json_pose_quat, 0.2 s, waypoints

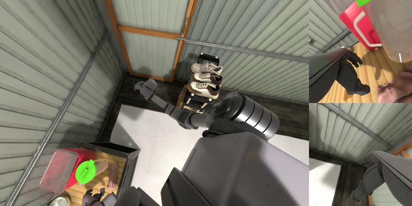R 522 -311 118, 0 0 -100, 100 0 0, 96, tips 15 -12 123, 26 105 124, 5 106 125, -16 106 122, -40 102 103. L 328 418 73, 0 0 -100, -83 -56 0, 66, tips 14 -6 124, 24 -87 126, 5 -86 125, -14 -86 122, -36 -84 110. Base. Head -55 69. Camera 192 -46 912, 21 -30 -93, -82 -57 0
{"right": {"position": [0.522, -0.311, 0.118], "rotation": [0.000, -0.707, -0.707, 0.000], "gripper": 0.096, "thumb": [0.015, -0.012, 0.123], "index": [0.026, 0.105, 0.124], "middle": [0.005, 0.106, 0.125], "ring": [-0.016, 0.106, 0.122], "little": [-0.040, 0.102, 0.103]}, "left": {"position": [0.328, 0.418, 0.073], "rotation": [0.002, -0.884, 0.467, 0.001], "gripper": 0.066, "thumb": [0.014, -0.006, 0.124], "index": [0.024, -0.087, 0.126], "middle": [0.005, -0.086, 0.125], "ring": [-0.014, -0.086, 0.122], "little": [-0.036, -0.084, 0.110]}, "base": [0.000, 0.000, 0.000], "head": [-0.963, 1.200]}

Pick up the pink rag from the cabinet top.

{"right": {"position": [0.523, -0.311, 0.118]}, "left": {"position": [0.320, 0.393, 0.071], "rotation": [0.000, -0.884, 0.467, 0.001], "gripper": 0.067, "thumb": [0.015, -0.006, 0.124], "index": [0.024, -0.088, 0.126], "middle": [0.005, -0.087, 0.125], "ring": [-0.014, -0.087, 0.122], "little": [-0.037, -0.088, 0.109]}}
